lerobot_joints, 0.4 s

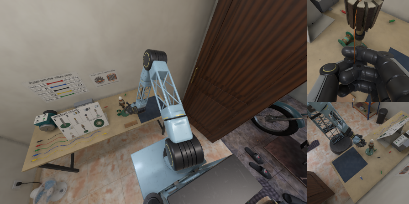R joints 11 63 19 121 -12 -44 64, 719 157 142, 65 34 -68, 48 -88 2, 0, tips 0 7 156, 30 -22 153, 0 -19 119, -30 -25 119. Torso joints 749. Base. Camera 9 172 1092, 57 -26 -78, -42 -91 0
{"j1.pos": 10.9, "j2.pos": 63.5, "j3.pos": 19.3, "j4.pos": 121.4, "j5.pos": -11.9, "j6.pos": -44.3, "j7.pos": 64.0, "grip.pos": 0, "thumb_x.pos": 0.0, "thumb_y.pos": 7.4, "thumb_z.pos": 156.3, "index_x.pos": 30.3, "index_y.pos": -21.7, "index_z.pos": 152.5, "middle_x.pos": 0.0, "middle_y.pos": -19.0, "middle_z.pos": 119.3, "ring_x.pos": -30.3, "ring_y.pos": -25.1, "ring_z.pos": 119.1, "t1.pos": 749.5, "forward.pos": 0.0, "left.pos": 0.0, "turn_left.pos": 0.0}

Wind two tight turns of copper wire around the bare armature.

{"j1.pos": 10.9, "j2.pos": 63.5, "j3.pos": 19.3, "j4.pos": 121.4, "j5.pos": -12.0, "j6.pos": -44.4, "j7.pos": 64.0, "grip.pos": 0, "thumb_x.pos": 0.0, "thumb_y.pos": 16.7, "thumb_z.pos": 149.3, "index_x.pos": 30.3, "index_y.pos": -24.6, "index_z.pos": 141.7, "middle_x.pos": 0.0, "middle_y.pos": -23.6, "middle_z.pos": 118.2, "ring_x.pos": -30.3, "ring_y.pos": -25.0, "ring_z.pos": 119.1, "t1.pos": 749.4, "forward.pos": -0.1, "left.pos": 0.0, "turn_left.pos": 0.0}
